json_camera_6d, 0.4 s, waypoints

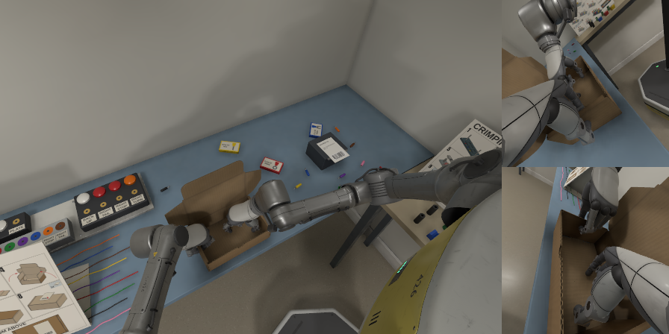R -32 219 979, 5 61 79, -100 1 6, 43, tips 12 10 131, 16 91 133, 7 47 80, -11 44 71. L -161 263 911, -4 55 84, -84 44 -33, 0, tips 18 -38 122, 20 -58 120, 7 -50 67, -11 -46 60. Base. Camera 927, 2 -61 -79
{"right": {"position": [-0.032, 0.219, 0.979], "rotation": [-0.031, 0.789, -0.613, -0.998, 0.006, 0.058], "gripper": 0.043, "thumb": [0.012, 0.010, 0.131], "index": [0.016, 0.091, 0.133], "middle": [0.007, 0.047, 0.080], "ring": [-0.011, 0.044, 0.071]}, "left": {"position": [-0.161, 0.263, 0.911], "rotation": [0.547, 0.712, -0.440, -0.836, 0.440, -0.327], "gripper": 0.000, "thumb": [0.018, -0.038, 0.122], "index": [0.020, -0.058, 0.120], "middle": [0.007, -0.050, 0.067], "ring": [-0.011, -0.046, 0.060]}, "base": [0.000, 0.000, 0.000]}

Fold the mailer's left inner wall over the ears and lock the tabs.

{"right": {"position": [-0.027, 0.226, 0.987], "rotation": [-0.027, 0.788, -0.615, -0.996, 0.034, 0.087], "gripper": 0.041, "thumb": [0.012, 0.011, 0.131], "index": [0.017, 0.087, 0.134], "middle": [0.007, 0.048, 0.079], "ring": [-0.011, 0.044, 0.071]}, "left": {"position": [-0.161, 0.281, 0.930], "rotation": [0.549, 0.705, -0.448, -0.832, 0.411, -0.373], "gripper": 0.000, "thumb": [0.019, -0.051, 0.117], "index": [0.021, -0.053, 0.118], "middle": [0.007, -0.048, 0.069], "ring": [-0.011, -0.046, 0.061]}, "base": [0.000, 0.000, 0.000]}
